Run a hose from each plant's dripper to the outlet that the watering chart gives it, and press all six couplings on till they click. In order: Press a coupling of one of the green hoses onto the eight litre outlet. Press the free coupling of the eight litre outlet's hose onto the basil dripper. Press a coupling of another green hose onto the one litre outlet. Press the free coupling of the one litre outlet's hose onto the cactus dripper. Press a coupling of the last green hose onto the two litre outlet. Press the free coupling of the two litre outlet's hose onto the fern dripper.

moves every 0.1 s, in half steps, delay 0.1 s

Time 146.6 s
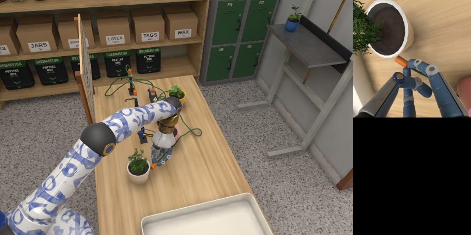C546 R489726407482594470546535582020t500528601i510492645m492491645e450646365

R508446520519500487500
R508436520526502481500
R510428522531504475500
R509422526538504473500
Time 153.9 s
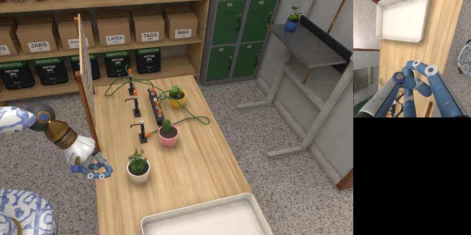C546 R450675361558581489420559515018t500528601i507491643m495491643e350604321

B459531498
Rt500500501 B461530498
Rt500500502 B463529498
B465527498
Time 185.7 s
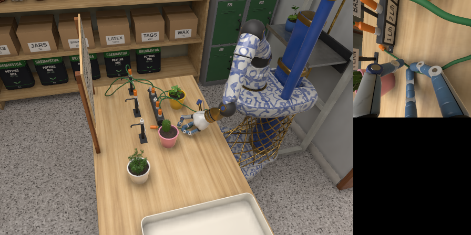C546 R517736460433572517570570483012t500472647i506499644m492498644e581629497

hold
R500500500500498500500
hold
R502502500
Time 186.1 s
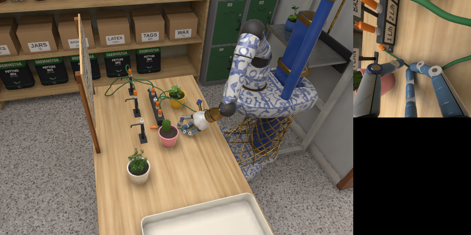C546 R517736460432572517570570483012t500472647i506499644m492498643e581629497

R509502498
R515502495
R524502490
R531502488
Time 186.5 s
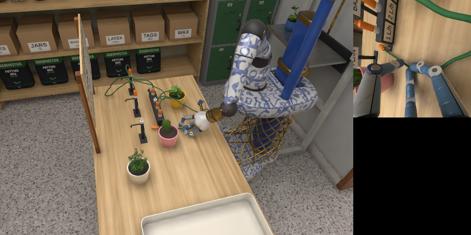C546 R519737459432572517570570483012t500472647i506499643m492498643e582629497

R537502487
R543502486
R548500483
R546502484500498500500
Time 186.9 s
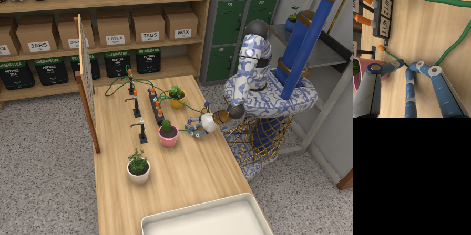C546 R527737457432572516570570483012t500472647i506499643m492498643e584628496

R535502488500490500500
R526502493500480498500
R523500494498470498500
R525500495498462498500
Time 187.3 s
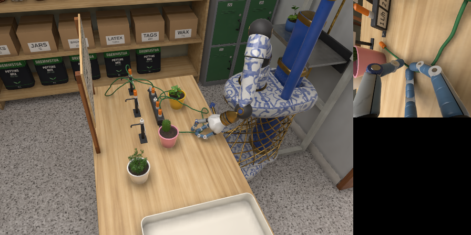C546 R534737454431572510571569490013t500472647i506498643m493497643e588627495

R527500495500452498500
R527502495500444498500
R527502495500440498500
R529502495501442496500
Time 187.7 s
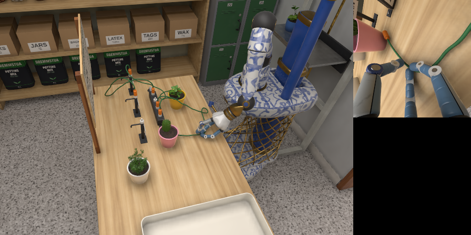C546 R540737452433572485571569516013t500472647i507498643m493497643e591621501

R529500495501440496500
R529502495499444496500
R525502495498448498500
R523502494500454498500
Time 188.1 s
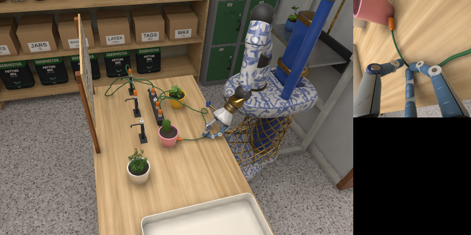C546 R546737451445574460559568544013t500472647i507498643m493497643e590617508

R522502494500462498500
R519502496500470498500
R515502495498478498500
R511500496498486498500e481502515
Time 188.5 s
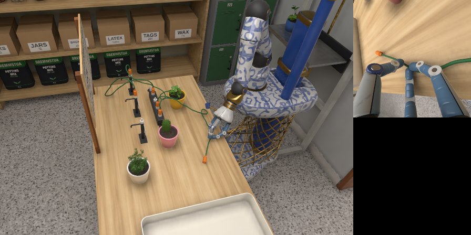C546 R551737450457574448546567558013t500472647i507498643m493497643e586616514

Re486502510
R500502498
hold
hold
R497488493500498500500
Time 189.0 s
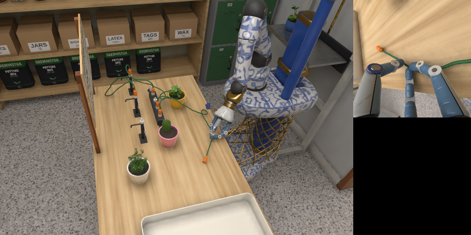C546 R552737449460574446544567560013t500472647i507498643m493497643e584616516

R494476489500496500500
R487468473498492500500e498492522
R480466457498484500500e484500521
R474466444496476501500e470506521
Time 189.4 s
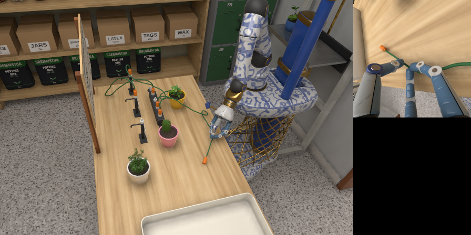C546 R551733446462574445542567561012t500472647i506500644m493498643e585614519

R473466438496472501500e457514520
R475464440494474501500
R477466449493476503500
R484480458495482503500
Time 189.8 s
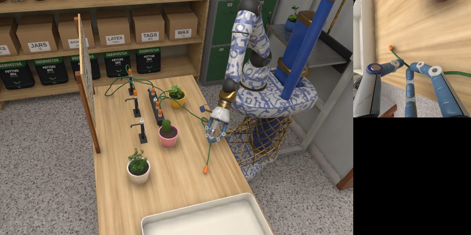C546 R546726434472573437530569566012t500472647i506500644m493498643e578616523

R486496465496488501500
R493506474
R494510487498498500500
hold
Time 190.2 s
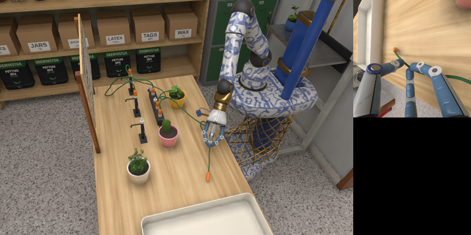C546 R544724427477571433523570567012t500472647i506500644m493498643e573619522

hold
hold
hold
Ri504507501m497509502
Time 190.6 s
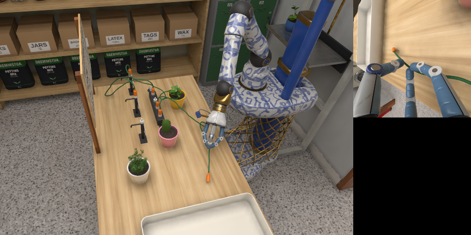C546 R543725426477571433523571567012t500472647i506500644m493498643e572620522

R500500500i509509502m492511502
Ri510509502m491510502
Ri508506502m491506502
hold
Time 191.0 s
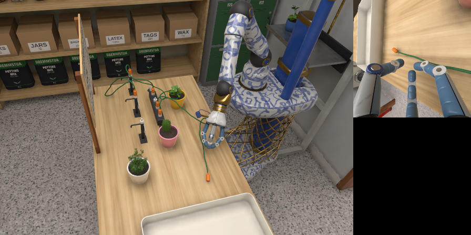C546 R543725426477571433523571567022t500472647i513507645m487507645e572620522

hold
hold
Ri501500500
hold
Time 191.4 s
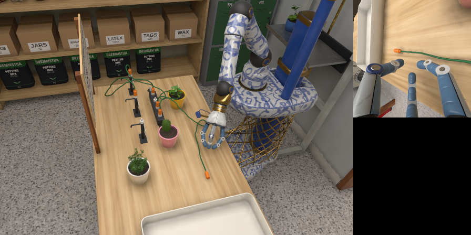C546 R543725426477571433523571567030t500472647i517510646m482510647e572620522

hold
R499488496500494500500
R496480489502488500500
R490484478504480499500
R486496465504474499500
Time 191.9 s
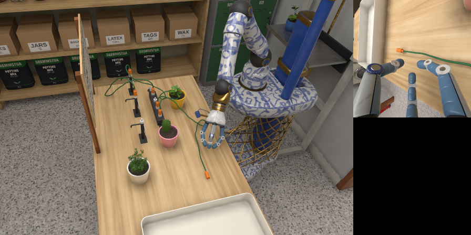C546 R543722425481571433519570569031t500472647i518510646m482510647e571620523

R480500454502464498500
R481498450500458500500
R480496454496460499500
R482498458496464499500
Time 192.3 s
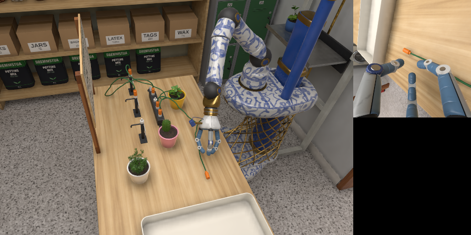C546 R540722415499573432501568573031t500472647i518510646m482510647e560629524

R484506464496472499500
R491512470496478499500
R498514479496486499500
R500512488496494499500
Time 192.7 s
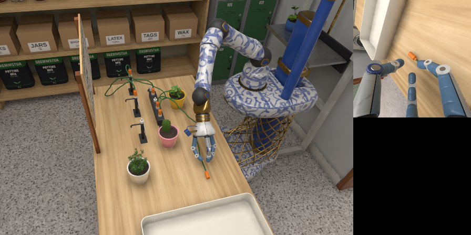C546 R537724408512572431487570570031t500472647i518510646m482510647e550641522

hold
hold
hold
R502508488
R503518476e494522480
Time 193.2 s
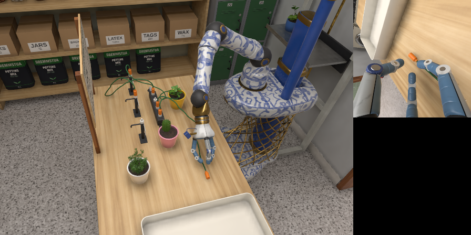C546 R538725407513571431486571569031t500472647i518510646m482510647e548644522

R506528469
R504532470
R504532476
R503530484
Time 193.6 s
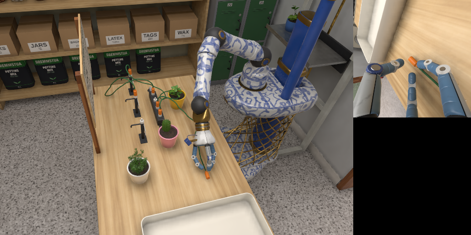C546 R539730402514571431487571569031t500472647i518510646m482510647e547649516

R502522490
R501516494
Ri501502501m500502501
R502508498i502505502m499505502
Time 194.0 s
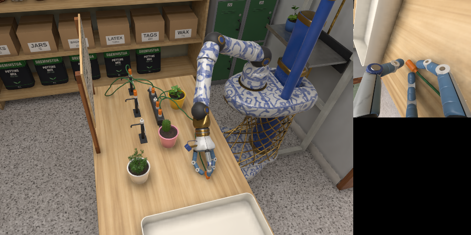C546 R539735399513571430487571569029t500472647i517508646m482508646e547652513

Ri503508503m498509502
Ri504511504m498512503
Ri504513504m497515503
R500508498i505514504m496517503
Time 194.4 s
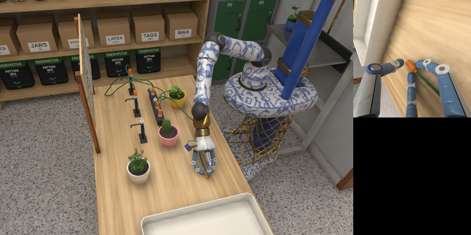C546 R539734399513570430487571569029t500472647i517508646m483508646e547652513

R500508500
hold
hold
hold
Rt500509500i487491495m513491496
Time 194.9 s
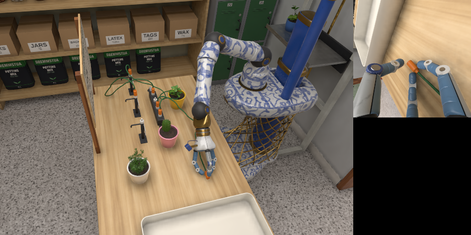C546 R539734399513570430486571569030t500472647i517511647m483511646e547652513

Ri486490494m514491495
Rm513492495
Ri495498499m505499499
Ri493499498m506500499
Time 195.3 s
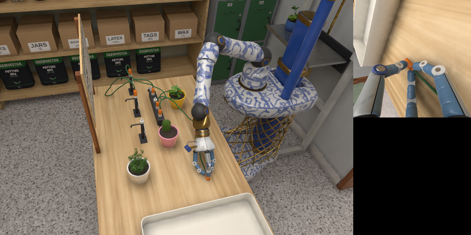C546 R539735399513571431487571569012t500480647i510503644m490504644e547653513

R500498500i492498497m507499498
hold
Ri491496496m508498497
Ri490496496m509498497
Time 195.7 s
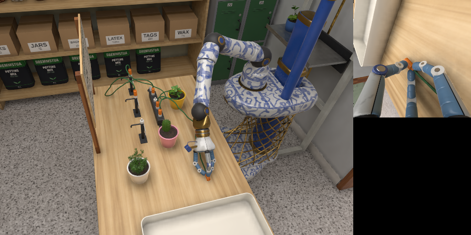C546 R539735399513571431487571569011t500480647i510503645m490504645e547653513

Rm509498497
hold
hold
R500492500
R500484500
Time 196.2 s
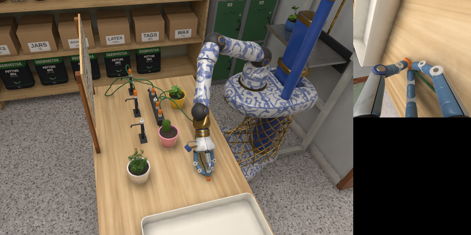C546 R539735399513571431487571569010t500481647i509502645m490502646e547653513

R502476500
R502470500
R500468500
R498468500
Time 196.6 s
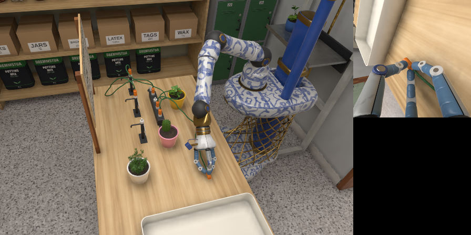C546 R539731399513571431487571569010t500481647i509502645m490502646e548650514

R500480500
hold
hold
hold
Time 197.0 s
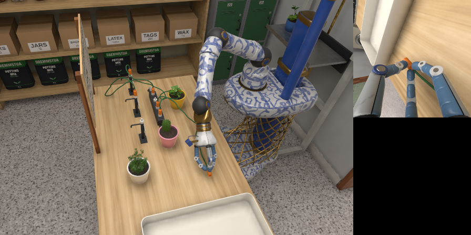C546 R539726399513571431487571569010t500481647i509502645m490502646e549647514

R499484504500498502500
R497470507501496506500
R493458517500494512500
R487452526501490518500
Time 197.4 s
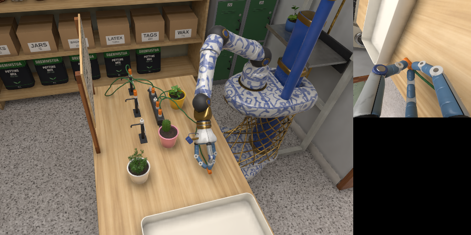C546 R539722400512571431483570569010t500481647i509502645m490502646e550645515

R481448537501484527500
R477448545501478535500
R473446554502474541500e518458546
R471450558506472546500e519460548
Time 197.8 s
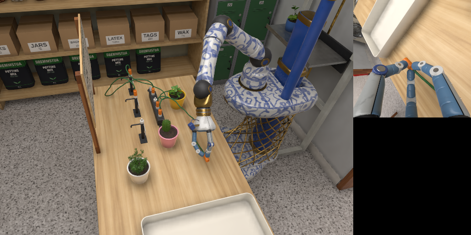C546 R534712408505573432460564566010t500480647i509502645m490502646e553637522

R469452557507470548500e522462545
R467454555509468549500e525464541
R468460553509468547500e523468537
R466462552511466549500
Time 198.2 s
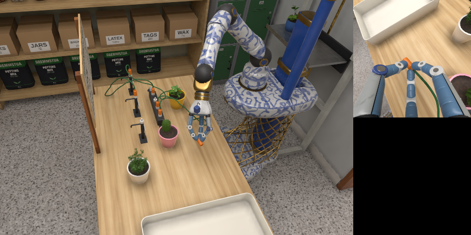C546 R527702420493576436428541556010t500480647i509502645m490502646e558628532

R466464549511466547500
R464466548513468547500
R463470546516468546500
R463472546516468546500
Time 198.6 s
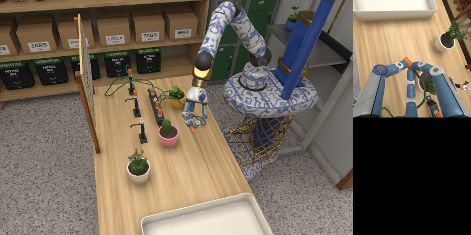C546 R520695431481577439408508538010t500480647i509502645m490502646e563623539

R457472545518468546500
R453474542520468546500
R450478539520468545500
R444482538522468545500e496502520
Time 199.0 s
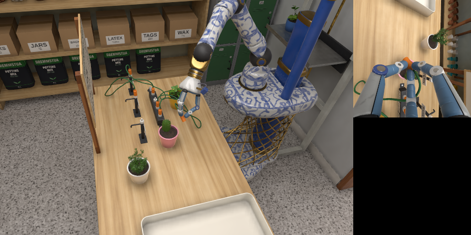C546 R510689440469577443405472514010t500480647i509502645m490502646e566620544

R438486535522470543500
R433490532524470543500
R428496525525470541500
R425502518525472539500
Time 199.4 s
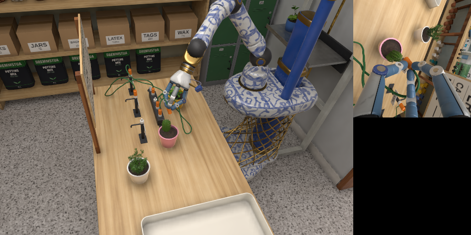C546 R496686447458574448419444486010t500481647i509502645m490502646e565621548

R427510509524476535500
R433514501521480530500
R440516495516484525500
R447516490512488521500e471530480
